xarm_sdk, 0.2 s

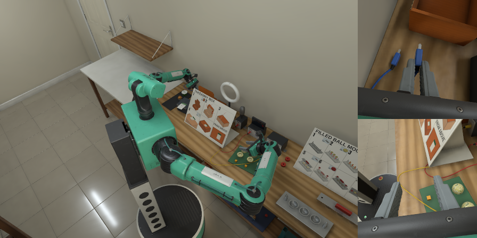R 542 -206 1071, -24 80 -55, 96 28 -1, 51. L 638 612 889, 28 -58 -76, -90 -43 -1, 9. Base. Camera -69 -954 2247, 21 69 -69, 91 -40 -12
right.set_servo_cartesian([541.8, -206.1, 1071.2, -179.1, -56.7, 105.5])
right.set_gripper_position(391)
left.set_servo_cartesian([637.6, 611.9, 888.8, -179.5, -40.2, -64.8])
left.set_gripper_position(70)
base.move(0.0, 0.0, 0.0)

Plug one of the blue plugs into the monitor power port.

right.set_servo_cartesian([542.1, -206.5, 1070.8, -179.1, -56.7, 105.4])
left.set_servo_cartesian([633.6, 607.9, 954.0, -179.2, -43.3, -63.4])
left.set_gripper_position(0)
base.move(0.1, 0.0, 0.0)
